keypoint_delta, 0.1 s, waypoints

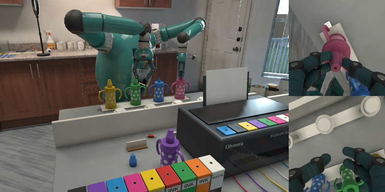R -5 264 980, -2 100 -2, -100 -2 -3, 20, tips 0 -19 145, 12 18 147, -12 18 146. L 238 323 1267, 1 100 1, -19 1 -98, 14, tips 0 16 144, 12 -16 146, -12 -15 146. Base. Camera 491, 0 35 94, 100 0 0

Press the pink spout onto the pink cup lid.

R501498500495500499504500500t500500500i500500500m500499500 L500496501502500514497500487t500486495i500514495m500514496 B500500500
